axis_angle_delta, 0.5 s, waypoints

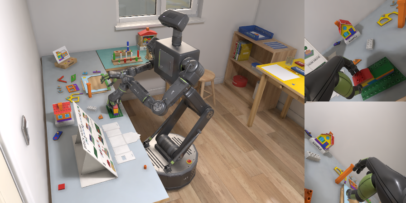R 378 -383 110, 64 -30 -71, 73 -6 68, 55, tips 15 12 124, 24 81 125, 6 81 125, -10 40 66, -22 39 60. L 431 -118 81, -6 -4 -100, -98 21 5, 32, tips 14 -20 124, 23 -67 125, 6 -68 125, -10 -43 56, -22 -41 51. Base. Camera 1033 1227 1109, -47 -68 -56, -84 54 3

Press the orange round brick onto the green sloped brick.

right position: 0.0 0.1 0.0; gripper: 5.5; thumb: 0.0 0.0 0.0; index: 0.0 0.0 0.0; ring: 0.0 0.0 -0.1; little: 0.0 0.0 0.0
left position: 2.0 5.1 3.7; rotation: -0.64 -0.74 -0.19 9.3; gripper: 4.3; thumb: 0.1 0.2 0.0; index: 0.0 -0.8 0.0; middle: 0.0 -0.8 0.1; ring: 0.0 0.3 0.9; little: 0.0 0.2 0.7
base: 0.0 0.0 0.0
